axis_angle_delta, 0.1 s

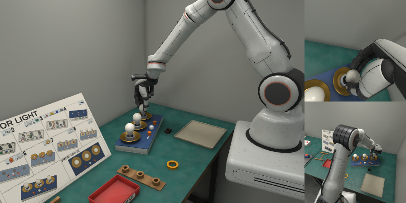R 676 -239 106, 0 1 -100, 76 -65 0, 38, tips 21 36 177, 34 94 178, 9 96 178, -14 57 94, -30 56 85. Base. Camera 151 775 594, 39 -84 -37, -91 -41 -1

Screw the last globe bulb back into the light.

position: 0.0 -0.1 -0.1; rotation: 0.00 0.01 -1.00 8.0; gripper: 3.8; thumb: 0.0 -0.1 0.0; index: 0.0 -0.4 0.1; middle: 0.0 0.1 0.0; ring: 0.0 0.0 -0.1; little: 0.0 0.0 0.0
base: 0.0 0.0 0.0
